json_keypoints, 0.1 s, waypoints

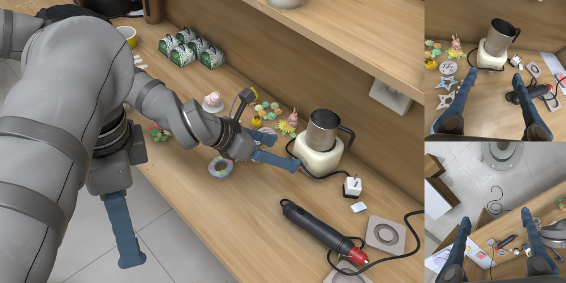R 472 -136 305, 0 0 -100, -7 100 0, 124. L 807 82 97, 82 2 -56, 16 -97 20, 88. Camera 528 -432 767, 15 65 -75, 98 -22 1
{"right": {"points": [472.2, -136.3, 424.7, 477.1, -208.0, 304.6, 467.2, -64.4, 304.7]}, "left": {"points": [707.9, 79.4, 165.2, 815.7, 30.1, 108.2, 798.1, 134.0, 86.5]}}

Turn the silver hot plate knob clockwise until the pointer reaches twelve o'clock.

{"right": {"points": [472.3, -136.4, 424.7, 477.1, -208.1, 304.6, 467.3, -64.5, 304.8]}, "left": {"points": [699.9, 57.0, 151.1, 809.2, 15.7, 90.8, 777.1, 114.0, 61.3]}}
